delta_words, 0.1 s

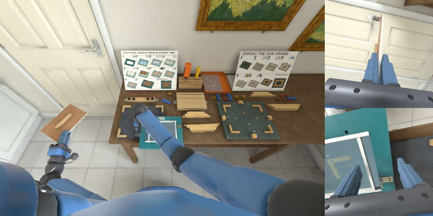R -112 806 394, 0 100 0, -100 0 0, 76. L -502 677 311, -9 1 100, 1 100 -1, 10. Base. Head 0 55. Camera 856, 0 82 57, 100 0 0

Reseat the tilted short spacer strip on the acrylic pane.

R left 1 down 13 away 1 tipaway 0 L right 1 up 1 tipaway 0 close 10 B500500500 E499500
